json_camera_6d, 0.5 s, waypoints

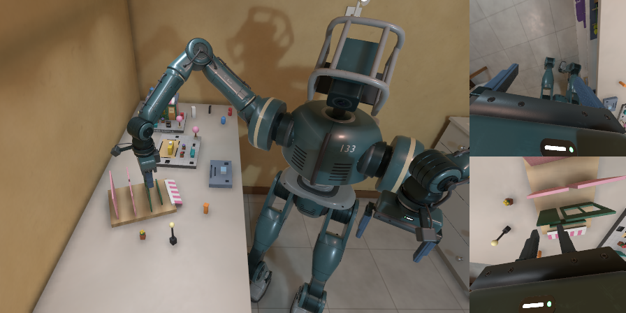R -296 82 1000, -6 79 61, -42 -57 70, 36. L 339 192 641, -7 80 60, -88 -34 34, 110. Base. Camera 1624, 7 -79 -60
{"right": {"position": [-0.296, 0.082, 1.000], "rotation": [-0.903, 0.216, -0.370, -0.425, -0.568, 0.705], "gripper": 0.036}, "left": {"position": [0.339, 0.192, 0.641], "rotation": [-0.470, 0.504, -0.725, -0.880, -0.337, 0.336], "gripper": 0.110}, "base": [0.000, 0.000, 0.000]}

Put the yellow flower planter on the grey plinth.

{"right": {"position": [-0.298, 0.164, 0.924], "rotation": [-0.994, 0.012, -0.111, -0.096, -0.604, 0.791], "gripper": 0.036}, "left": {"position": [0.339, 0.192, 0.641], "rotation": [-0.470, 0.505, -0.724, -0.879, -0.338, 0.336], "gripper": 0.110}, "base": [0.000, 0.000, 0.000]}
